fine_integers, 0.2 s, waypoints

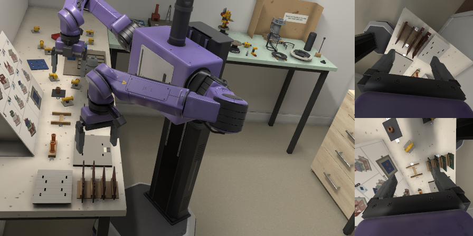R 348 -237 181, 0 0 -100, -80 61 0, 94. L 471 203 180, 0 0 -100, 99 -10 0, 94. Base. Camera 949 954 863, -61 -59 -53, -76 62 19
34786,-23651,18131,13934,-28122,-12,9400,47103,20286,18033,-23312,-21053,32,9400,0,0,0

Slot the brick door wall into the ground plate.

34800,-23656,18109,13930,-28117,-11,9400,47333,20855,16736,-25071,-18945,28,9400,0,0,2
